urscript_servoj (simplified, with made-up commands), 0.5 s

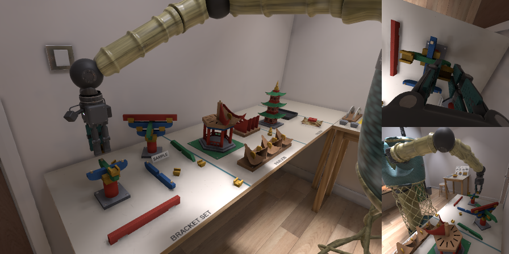R joints 96 24 57 83 101 62 -10, 830 -89 176, -1 -1 -100, 90 -43 -1, 27. Torso joints 814. Camera 329 358 502, 35 -86 -38, -92 -38 3
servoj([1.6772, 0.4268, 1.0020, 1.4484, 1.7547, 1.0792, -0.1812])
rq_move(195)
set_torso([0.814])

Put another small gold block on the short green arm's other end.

servoj([1.6686, 0.4260, 0.9981, 1.4443, 1.7492, 1.0689, -0.1820])
rq_move(203)
